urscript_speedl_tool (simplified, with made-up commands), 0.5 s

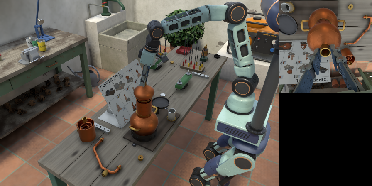R 9 648 1046, -19 98 7, -30 1 -95, 26. Base. Camera 1787, -1 57 82, 100 2 0

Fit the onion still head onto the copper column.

speedl(in_tool([0.005, 0.001, 0.021, 0.00, -0.02, 0.00]), a=5)
rq_move(228)
set_base([0.000, 0.000, 0.000])
